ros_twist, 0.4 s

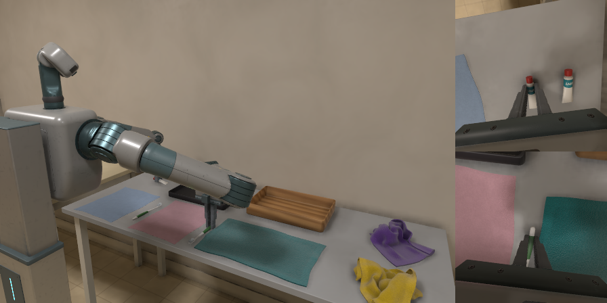R 459 -373 816, 0 0 -100, -6 -100 0, 14. L 774 183 818, 0 0 -100, 100 -2 0, 19. Base. Camera -642 -1046 1532, 85 45 -28, 47 -88 1

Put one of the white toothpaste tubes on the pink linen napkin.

right_twist: {linear: {x: 0.000, y: 0.000, z: 0.000}, angular: {x: 0.00, y: 0.00, z: 0.00}}
right_gripper: {position: 0.012}
left_twist: {linear: {x: -0.046, y: -0.061, z: 0.087}, angular: {x: 0.00, y: 0.00, z: 0.00}}
left_gripper: {position: 0.017}
cmd_vel: {linear: {x: 0.000, y: 0.000}, angular: {z: 0.000}}
